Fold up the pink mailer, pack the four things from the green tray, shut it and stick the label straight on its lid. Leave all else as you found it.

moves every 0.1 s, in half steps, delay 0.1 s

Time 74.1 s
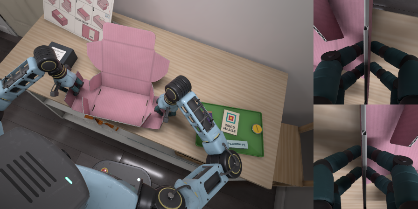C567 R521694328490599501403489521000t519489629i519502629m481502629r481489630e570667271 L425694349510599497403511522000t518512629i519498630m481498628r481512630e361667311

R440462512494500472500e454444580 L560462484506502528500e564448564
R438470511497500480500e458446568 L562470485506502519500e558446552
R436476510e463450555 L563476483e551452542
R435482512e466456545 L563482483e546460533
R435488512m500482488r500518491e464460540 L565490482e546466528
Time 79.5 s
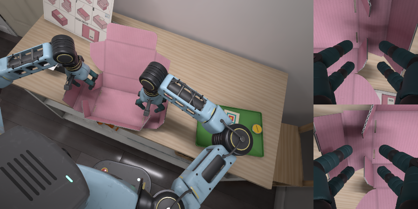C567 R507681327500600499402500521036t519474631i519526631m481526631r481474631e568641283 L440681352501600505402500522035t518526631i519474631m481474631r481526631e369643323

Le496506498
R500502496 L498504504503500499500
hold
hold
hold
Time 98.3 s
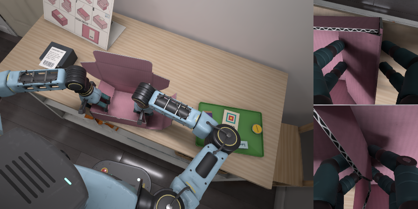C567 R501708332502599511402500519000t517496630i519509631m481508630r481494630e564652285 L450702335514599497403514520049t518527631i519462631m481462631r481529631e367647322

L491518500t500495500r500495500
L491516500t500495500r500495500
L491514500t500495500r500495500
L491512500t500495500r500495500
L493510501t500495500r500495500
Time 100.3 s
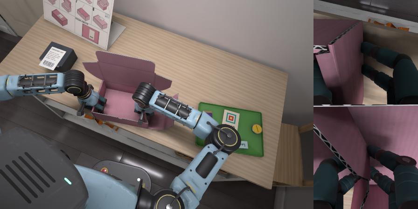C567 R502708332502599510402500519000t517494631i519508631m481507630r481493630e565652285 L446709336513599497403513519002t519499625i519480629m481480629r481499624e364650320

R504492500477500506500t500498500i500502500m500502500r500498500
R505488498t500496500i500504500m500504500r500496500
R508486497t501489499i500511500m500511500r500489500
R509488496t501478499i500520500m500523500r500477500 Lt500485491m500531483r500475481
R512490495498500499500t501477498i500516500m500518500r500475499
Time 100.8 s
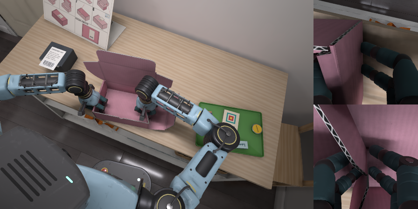C567 R503706332500600500402500519013t518486631i519515631m481514630r481486631e564651286 L447709336513599497403514519002t519499625i519480629m481480629r481498624e365650320

R512492495t501487499i500510500m500511500r500483499
R513492497t501498500m500503500r500495500
R511494497t500504501r500504501 Lt500486491i500532482m500532482r500476482
R512492495t500501501i500497500m500497500r500504501
R512490495t500501500m500496500r500504500
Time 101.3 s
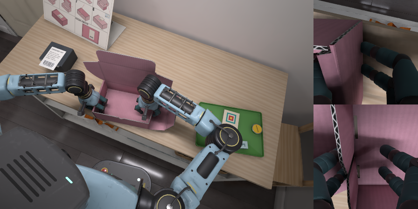C567 R505705332500600499402500519041t519471631i519528631m481528631r481469631e565650285 L446709336514599497403514520002t519498625i519480629m481480629r481498625e365650320

R513484496t500501500i500501500m500500501r500502500
R513476496
R511460497500500504500 Lt500487492i500532481m500532481r500477483
R509440496503500513500
R508424497504500518500m500501500e522474480
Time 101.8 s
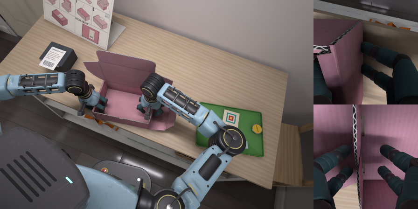C567 R508700331499600499402499519040t519472631i519528631m481527631r481472631e567649283 L446709336513599497403514520002t519499625i519480629m481480629r481498625e365650320

R509416496504500522500e524472476
R506428496503500520500e520478479 Lr500477484
R504454497e511488488
Re505492496
Le497492501
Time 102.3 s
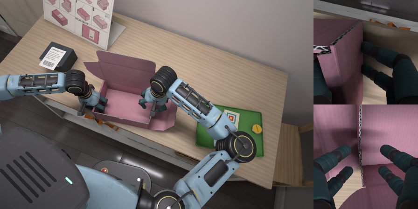C567 R509687331487599502403486519040t519472631i519528631m481528631r481472631e571644278 L447709336513599497403514520002t519499625i519480629m481480629r481498625e365649320

Lt500487493i500532480m500533480r500478485
R499498497
hold
hold
R459492515502500505500t500506500i500494500m500493500r500506500 L500500500t500490495i500530482m500530482r500481488
R418486532503500508500t500512500i500488500m500487500r500512500 L500502500t500496499i500522489m500522489r500489495
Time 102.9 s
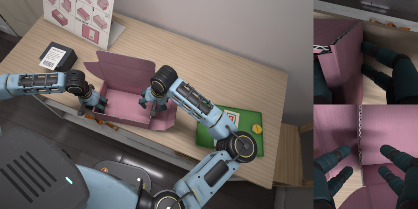C567 R509686331486599502403486519040t519472631i519528631m481528631r481472631e572644278 L446709336513599497403514520002t519499626i519480629m481480629r481498625e365648320

R384484546504500513500t500512500i500488500 Lt500500501i500515493m500515493r500496499
R373486550506500514500t500505500i500495500m500494500r500505500 L498502499t500502502i500510495m500511495r500498500
R372492549507500517500t500504500i500495500m500496500r500505500 Lt500502502i500506497m500507497r500499501
R372498549510500521500t500503499i500496499m500494498r500504499 Li500503498m500504498r500500501
R372504549511500522500t500502500i500498500m500499500r500503500 Lt500502501i500502499m500502499r500501501
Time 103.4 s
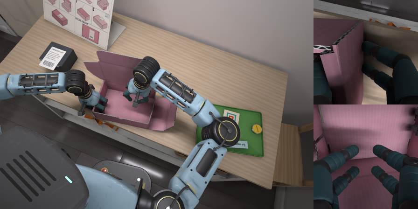C567 R489684339479598504404479519018t519483631i519518631m481517631r481482631e559644291 L446710336513599497403514520005t519501627i519479629m481479629r481500627e365649320

R370508548511500522500t500503499i500495499m500495498r500504499e421512545 Li500501499m500501499r500502501
R372520544511500519500t500500501i500500501m500502500r500500501 Lt500503501i500500499m500501499
R380528537508500515500 Lt500496500i500506498m500506498r500496501
R413526525506500510500 Lt500493498i500506499m500506499r500491497
Ri500501500 Lt500493498i500505499r500492497
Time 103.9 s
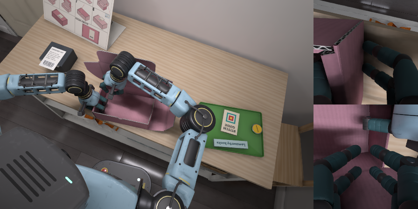C567 R463687349466594509408465517012t519486631i519514631m481514630r481485631e542647300 L446710336514599497403514520009t519502628i519477629m481477629r481501627e365649320

Li500505499r500494497
Lt500497499i500506499m500507498r500495498
Lr500496498
hold
hold
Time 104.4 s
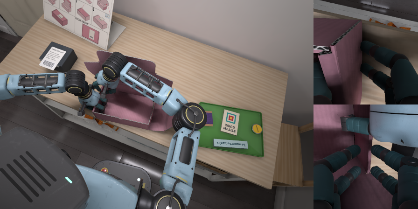C567 R457689351464593510409463517014t519485631i519515631m481515631r481485631e538648302 L446710336514599497403514520006t519499629i519477630m481477630r481498627e365649320

hold
L499498497
hold
hold
L499498497
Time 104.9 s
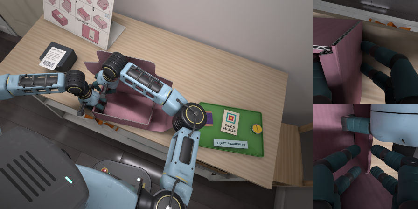C567 R456689351464593511409463517014t519485631i519515631m481515631r481485631e538648302 L446710336514599497403514520006t519499629i519478630m481477630r481498627e365649320

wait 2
R505506496
R509512496500502500500
R509518496
R506518496 Lr500496499
R505518496
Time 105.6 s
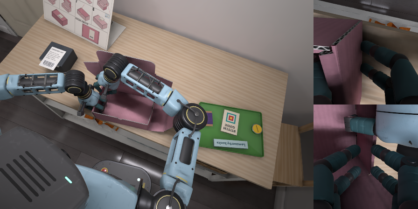C567 R457690351464593511409463517014t519485631i519515631m481515631r481485631e539649301 L446709336514599497403514520006t519499629i519478630m481477630r481498627e364649320

R506520496
R506524496 Lr500496498
R506526496
R505526498i500497501
Ri500496501m500498501
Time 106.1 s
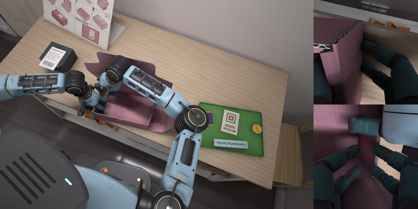C567 R458692350463592511409461517017t519485631i519518631m481516631r481485631e540651300 L446710336513599497403514520006t519500629i519478630m481477630r481498628e365649320

Ri500494501
hold
Ri500492501m500496500
Ri500491500m500495500
hold
